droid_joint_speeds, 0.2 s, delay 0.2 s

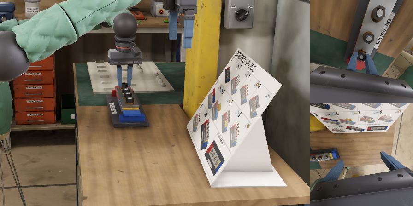R joints 162 73 -134 87 -74 116 -169, 604 -713 332, 0 0 -100, 0 -100 0, 110. L joints 102 7 -85 105 -78 93 9, 568 -236 83, 0 0 -100, -100 0 0, 23. Torso joints 479. Camera 164 -1978 581, 27 91 -30, 96 -28 3

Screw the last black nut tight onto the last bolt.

[0.00, 0.00, 0.00, 0.00, 0.00, 0.00, 0.00, 0.00, -0.08, 0.00, 0.08, 0.00, -0.04, 0.06, -2.01, 1.00, -0.003]
